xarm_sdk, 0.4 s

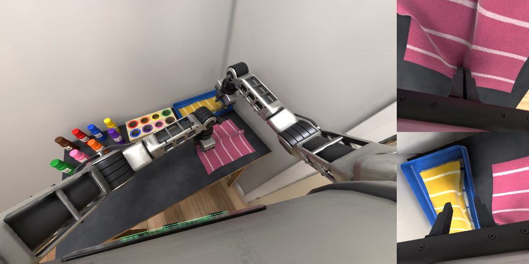R 575 -223 849, 29 9 -95, -92 -24 -30, 40. L 384 -92 779, 0 0 -100, -97 -24 0, 2. Base. Head -12 55. Camera 111 -15 1313, 56 -12 -82, -21 -98 0
right.set_servo_cartesian([574.8, -222.7, 849.0, -162.3, 0.5, -75.4])
right.set_gripper_position(312)
left.set_servo_cartesian([383.8, -92.2, 778.6, -179.8, 0.0, -76.1])
left.set_gripper_position(19)
base.move(0.0, 0.0, 0.0)
head.move(-11.9, 55.0)

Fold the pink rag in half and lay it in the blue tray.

right.set_servo_cartesian([549.1, -193.2, 843.7, -165.2, 0.8, -75.5])
left.set_servo_cartesian([374.6, -52.8, 778.5, -179.9, 0.2, -76.1])
left.set_gripper_position(38)
head.move(-12.0, 55.0)
